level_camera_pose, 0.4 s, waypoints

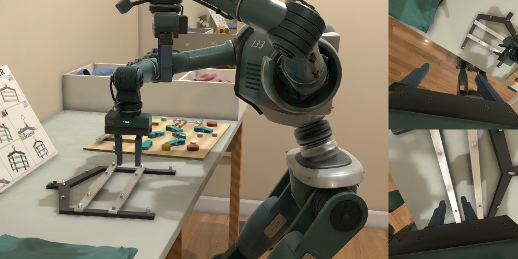R -158 480 1552, 0 100 0, -99 0 12, 36. L -57 210 1301, 0 100 0, -10 0 99, 110. Base. Camera 556, 0 25 97, 100 -2 0
R461620638500600500401500512036 L486552575500600500490500599110 B500500500

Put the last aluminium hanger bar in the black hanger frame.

R455620673500600500401500514036
